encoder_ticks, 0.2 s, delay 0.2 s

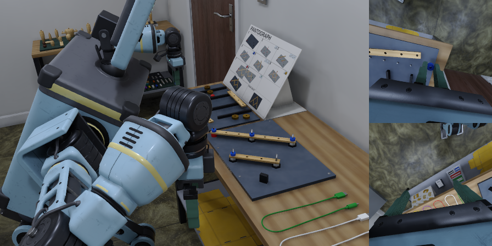R joints 146 81 -82 125 -67 114 -130, 349 -384 230, 0 -1 -100, 0 100 -1, 110. L joints 116 116 -86 105 92 -88 9, 254 650 63, 0 0 -100, -33 94 0, 17. Torso joints 340. Base. Camera 386 -996 744, -6 88 -48, 100 3 -8
3712,2967,1120,3472,1288,3344,564,110,3372,3367,1068,3248,3092,1042,2147,17,340,0,0,2048

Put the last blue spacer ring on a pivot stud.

3711,2967,1119,3473,1287,3343,564,110,3362,3307,1134,3356,3112,992,2317,0,341,0,0,2048
